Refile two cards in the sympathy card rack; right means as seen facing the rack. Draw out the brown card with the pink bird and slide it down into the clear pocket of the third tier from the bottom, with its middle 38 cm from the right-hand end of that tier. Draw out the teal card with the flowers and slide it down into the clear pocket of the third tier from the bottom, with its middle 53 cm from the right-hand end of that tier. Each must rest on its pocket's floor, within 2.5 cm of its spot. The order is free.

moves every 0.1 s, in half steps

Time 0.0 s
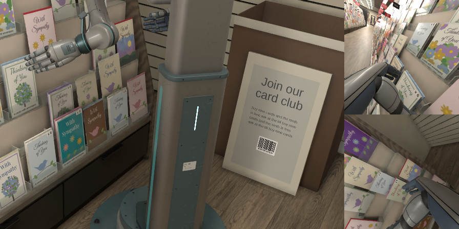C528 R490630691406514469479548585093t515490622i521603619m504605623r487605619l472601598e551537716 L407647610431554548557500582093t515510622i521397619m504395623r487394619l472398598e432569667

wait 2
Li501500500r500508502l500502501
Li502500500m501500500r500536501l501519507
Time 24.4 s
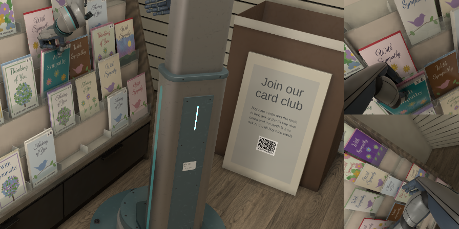C528 R490613691406514469479548585093t515490622i521603619m504605623r487605619l472601598e551520716 L412652640502595531586514451008t514465622i520441622m505442623r491468578l481468570e431550667

hold
L498504502500500498500t500498500i501500500m499500500
L496506502500500496500t501500500i500499500m500501500
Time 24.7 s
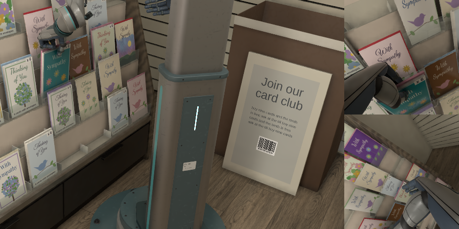C528 R490613691406514469479548585093t515490622i521603619m504605623r487605619l472601598e551520716 L412653640503595531586514451009t514465622i520441622m505442623r491468578l481468570e431550667

L494504503498500496500t500502500i500498500m500498500
L494504503498500496500t500504500i499496500m500496500
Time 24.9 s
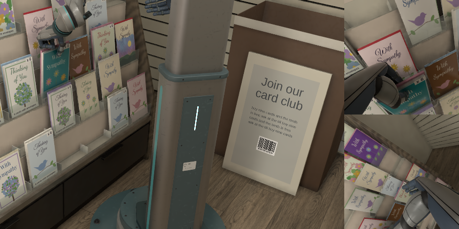C528 R490613691406514469479548585093t515490622i521603619m504605623r487605619l472601598e551520716 L411653640504595531586512451011t514467623i520440622m505441623r491468578l481468570e430549667

L494504503t500507499i500493500m500492499
L497502504500500498500i502494501m501493500
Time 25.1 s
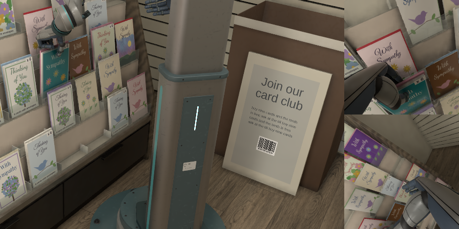C528 R490613691406514469479548585093t515490622i521603619m504605623r487605619l472601598e551520716 L411653640505595530587511451017t514469623i520437622m505437623r491468577l481468570e430548667

L498492502502502504500t501503500i503497501m501496500r500500501
L500482500503502510500t501500500
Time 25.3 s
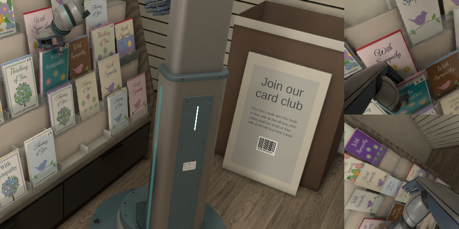C528 R490613691406514469479548585093t515490622i521603619m504605623r487605619l472601598e551520716 L411653641505595530587511451024t514472622i521434623m506433623r491468578l481468570e430548667

L498474500506502515500i502500500
L497472504511502521500
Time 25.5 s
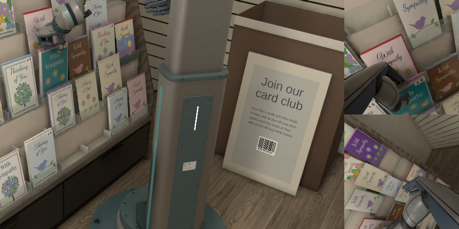C528 R490613691406514469479548585093t515490622i521603619m504605623r487605619l472601598e551520716 L410649641499595532585518451024t515472622i523434623m506433623r491468579l481468571e432548668

L489482507513502523500
L481492510513500523500
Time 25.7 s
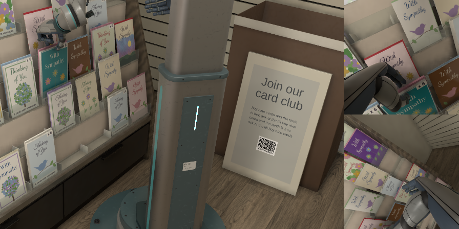C528 R490613691406514469479548585093t515490622i521603619m504605623r487605619l472601598e551520716 L410647642493593536583525451024t515472622i523434623m506433623r491468579l481468571e435551668

L483484508511500521500
L494470501508500517500
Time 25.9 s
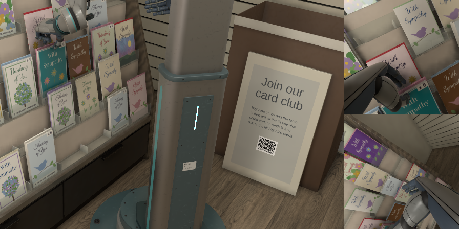C528 R490613691406514469479548585093t515490622i521603619m504605623r487605619l472601598e551520716 L407646643484590541580536452024t515472622i524433623m506433623r491468579l481468571e437553669

L512462486508500513500r500500499
L531464470505500509500
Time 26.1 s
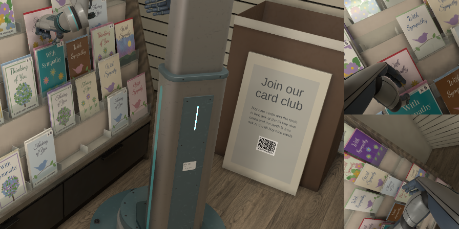C528 R490613691406514469479548585093t515490622i521603619m504605623r487605619l472601598e551520716 L408641642480588543578541453024t515472622i524433623m506433623r491468578l481468571e440555670

L547476454505500507500
L552490447
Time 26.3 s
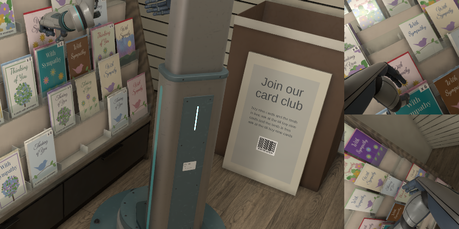C528 R490613691406514469479548585093t515490622i521603619m504605623r487605619l472601598e551520716 L412638637477587544577544454024t515472622i524433623m506433623r491468578l481468571e446559669

L545496454502500502500
L532498468
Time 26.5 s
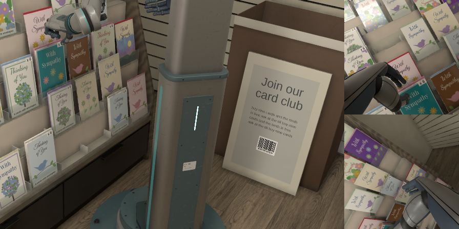C528 R490613691406514469479548585093t515490622i521603619m504605623r487605619l472601598e551520716 L417638632477586545577545454024t515472622i524433623m506433623r491468578l481468571e452565668

L520500481500500502500
L509500491
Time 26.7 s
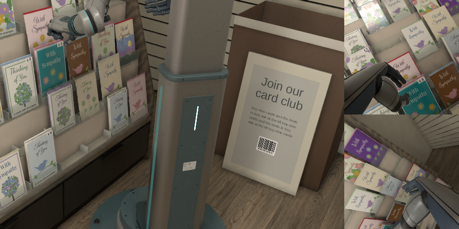C528 R490613691406514469479548585093t515490622i521603619m504605623r487605619l472601598e551520716 L420638630476586545577545455024t515472622i524433623m506433623r491468578l481468571e454568667

hold
hold
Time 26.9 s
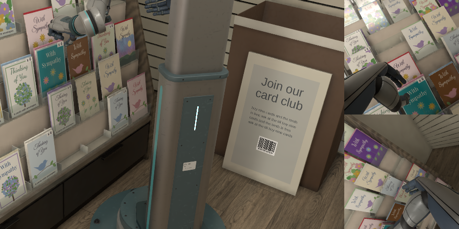C528 R490613691406514469479548585093t515490622i521603619m504605623r487605619l472601598e551520716 L420638630476586545577545455024t515472622i524433623m506433623r491468578l481468571e455568667

hold
L500500500
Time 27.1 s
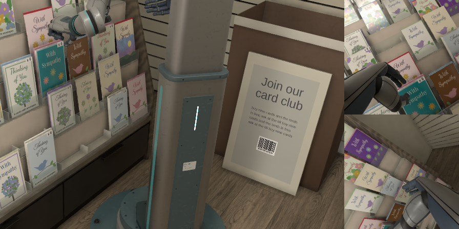C528 R490613691406514469479548585093t515490622i521603619m504605623r487605619l472601598e551520716 L420638630476586545577545455024t515472622i524433623m506433623r491468578l481468571e455568667

hold
hold
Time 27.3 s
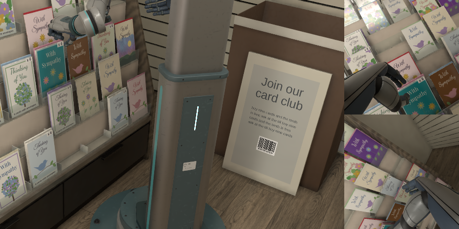C528 R490613691406514469479548585093t515490622i521603619m504605623r487605619l472601598e551520716 L420638630476586545577545455024t515472622i524433623m506433623r491468578l481468571e455568667

hold
hold
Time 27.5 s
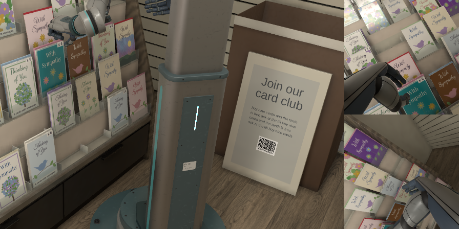C528 R490613691406514469479548585093t515490622i521603619m504605623r487605619l472601598e551520716 L420638630476586545577545455024t515472622i524433623m506433623r491468578l481468571e455568667

done
